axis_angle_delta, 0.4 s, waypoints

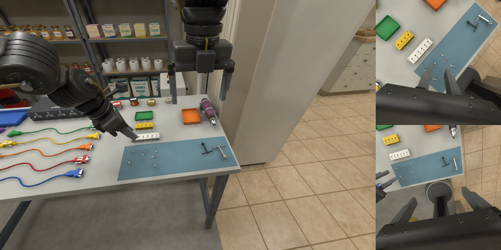R 449 -83 294, 0 0 -100, 0 -100 0, 110. L 515 127 132, 20 -36 -91, -88 -48 0, 30. Camera 133 -11 486, 74 -10 -66, -14 -99 0

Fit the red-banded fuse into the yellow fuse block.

right position: 0.0 0.0 0.0
left position: -1.2 -5.4 -5.1; rotation: -0.36 -0.10 -0.93 26.3
